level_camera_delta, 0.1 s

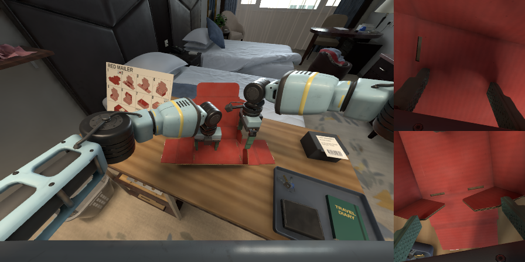R 206 436 379, 1 99 -11, -1 11 99, 110. L 46 514 373, 0 100 0, 100 0 0, 80. Base. Head 0 47. Camera 529, 0 73 68, 100 0 0

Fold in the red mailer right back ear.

R501510483495500500500 L499517500499499500501 B500500500
